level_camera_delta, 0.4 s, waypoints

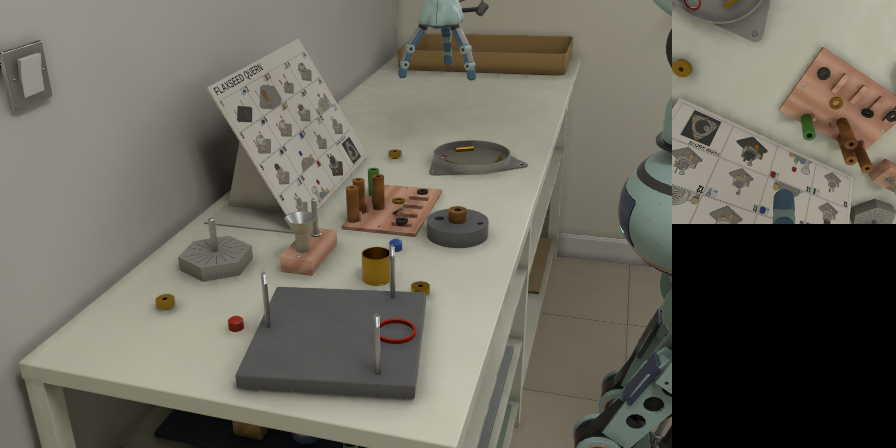R 201 393 1633, 0 100 0, -31 0 -95, 142, tips 0 -82 147, 71 41 147, -71 41 147. Base. Camera 647, -2 41 91, 100 5 0

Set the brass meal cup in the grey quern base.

R501500501 B529529482
